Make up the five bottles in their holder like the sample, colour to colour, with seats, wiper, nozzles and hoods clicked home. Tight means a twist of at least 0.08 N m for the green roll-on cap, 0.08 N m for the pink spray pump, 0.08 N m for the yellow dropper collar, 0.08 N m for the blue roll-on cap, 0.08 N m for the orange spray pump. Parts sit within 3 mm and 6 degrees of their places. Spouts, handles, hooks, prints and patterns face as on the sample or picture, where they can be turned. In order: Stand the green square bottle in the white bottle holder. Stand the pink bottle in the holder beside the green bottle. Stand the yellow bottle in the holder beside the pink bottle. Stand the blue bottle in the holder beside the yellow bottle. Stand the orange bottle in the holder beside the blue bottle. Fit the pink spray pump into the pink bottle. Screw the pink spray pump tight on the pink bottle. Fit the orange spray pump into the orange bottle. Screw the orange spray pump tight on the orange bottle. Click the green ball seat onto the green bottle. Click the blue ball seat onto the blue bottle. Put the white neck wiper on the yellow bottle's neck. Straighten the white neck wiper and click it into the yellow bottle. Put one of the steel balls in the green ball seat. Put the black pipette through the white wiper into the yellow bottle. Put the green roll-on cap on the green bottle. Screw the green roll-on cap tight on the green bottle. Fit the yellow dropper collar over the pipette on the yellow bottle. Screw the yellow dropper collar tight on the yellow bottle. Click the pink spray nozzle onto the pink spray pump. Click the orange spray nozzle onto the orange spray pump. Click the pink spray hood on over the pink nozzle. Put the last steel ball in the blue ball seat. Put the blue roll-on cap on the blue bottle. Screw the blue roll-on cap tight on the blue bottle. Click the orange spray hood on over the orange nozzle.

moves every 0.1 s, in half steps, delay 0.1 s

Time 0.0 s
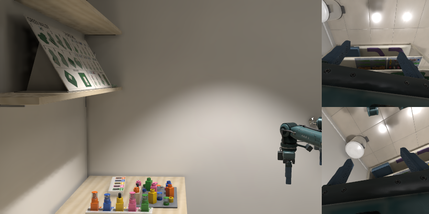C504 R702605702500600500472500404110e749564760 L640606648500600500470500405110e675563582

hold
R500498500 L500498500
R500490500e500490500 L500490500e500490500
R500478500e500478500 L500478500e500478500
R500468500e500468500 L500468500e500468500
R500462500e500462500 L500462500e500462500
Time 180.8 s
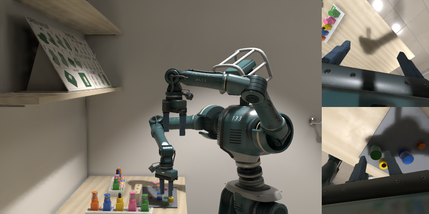C504 R509639701500600501428500569043e498560771 L515550610500600500547500412110e586507589

R500540504
R500542504
R499530502498500499460
R500516500500500500460
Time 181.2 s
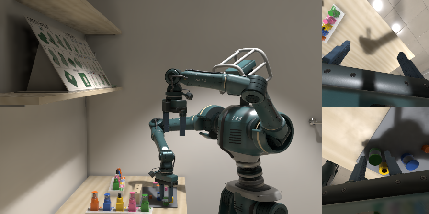C504 R509647702500600500428500569043e498563771 L515550610500600500547500412110e586507589

R500504500500500500460
hold
hold
R500500500500500500464
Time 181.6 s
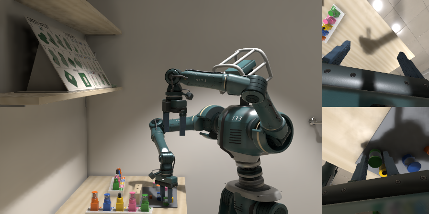C504 R509648702500600500428500569031e498564771 L515550610500600500547500412110e586507589

hold
hold
R499496502
R491476507
R478456513500496500500
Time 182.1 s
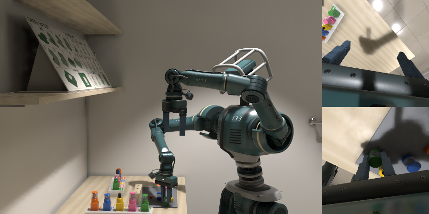C504 R509647702500600500428500569027e498564771 L515550610500600500547500412110e586507589

R457450529500482500500
R441452542500466500500
R441462544500450500500
R448474536500442500500e517474530
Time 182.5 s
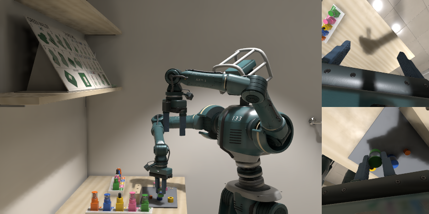C504 R501637708500600500419500559027e502558779 L515550610500600500547500412110e586507589

R451480533502438501500e514478525
R451480535502436501500
R451482535501436498500
R451484535501436498500
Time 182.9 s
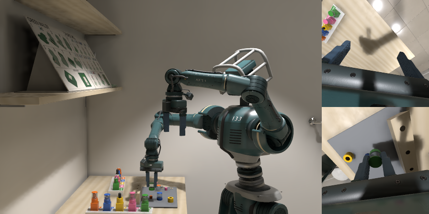C504 R490632715500600500401500517027e505554785 L515550610500600500547500412110e586507589

R451484535500436500500
R451484535500436500500
R451486535500436500500
R451486535500436500500
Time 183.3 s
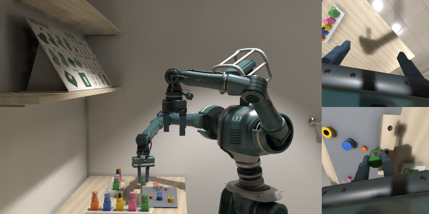C504 R479628723500600500405500470027e508554789 L515550610500600500547500412110e586507589

R451484535502436501500
R451484535502436501500
R451486533500436500500
R451486535500436500500
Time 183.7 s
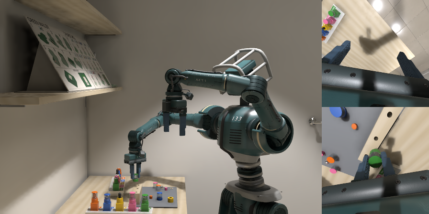C504 R468625730500600500429500429027e509553791 L515550610500600500547500412110e586507589

R452488535501436498500e498492495
R452488535501438498500e495490492
R449486534500436500500
R448488536502438501500
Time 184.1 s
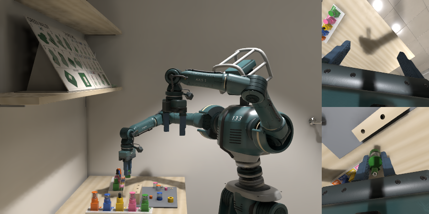C504 R457622738500600500469500405027e509552790 L515550610500600500547500412110e586507589

R445488539502448501500
R444492541500462500500
R456500532500478500500
R471510521
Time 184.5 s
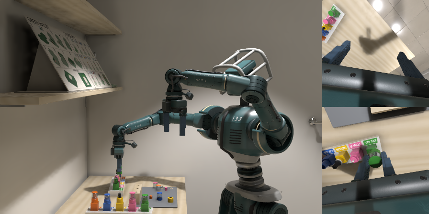C504 R445620746500600500507500400027e507552787 L515550610500600500547500412110e586507589

R486510510
hold
hold
hold
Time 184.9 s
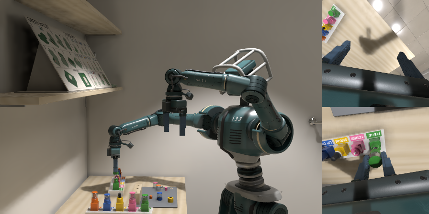C504 R441621749500600500511500401027e505552785 L515550610500600500547500412110e586507589

R506504502498498510500
R509510504498498523500
R509516504496500526500
R506520500495500524500
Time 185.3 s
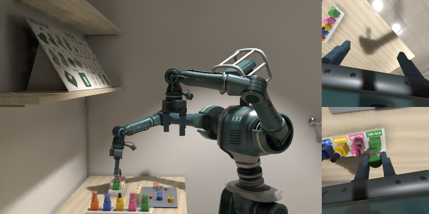C504 R442623750489599499511501401027e509553790 L515550610500600500547500412110e586507589

R503520499497500514500
R500516500
R498510499
R498506499
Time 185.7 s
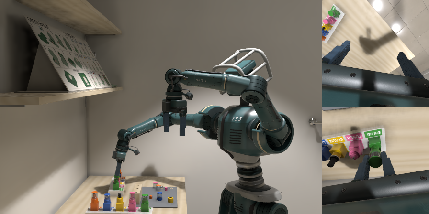C504 R443627750481598498511500401027e512554794 L515550610500600500547500412110e586507589

R498504499
R496504499
R494504500
R494504500501500498500
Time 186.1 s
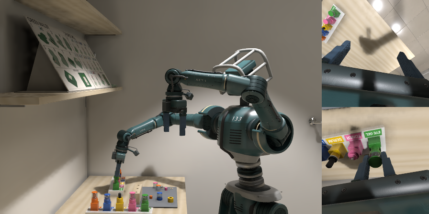C504 R442627749481598497511500401027e512554793 L515550610500600500547500412110e586507589

R496502500502500490500
R496502500503500480500
R498502499502500477500
R503502499503500480500
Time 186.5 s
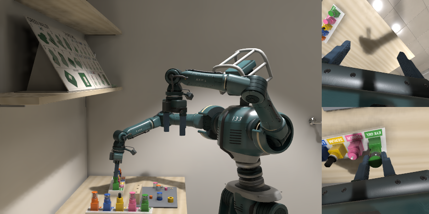C504 R441628749491600499511500401027e509554789 L515550610500600500547500412110e586507589

R504500500503500486500
R502500501501500492500
hold
hold
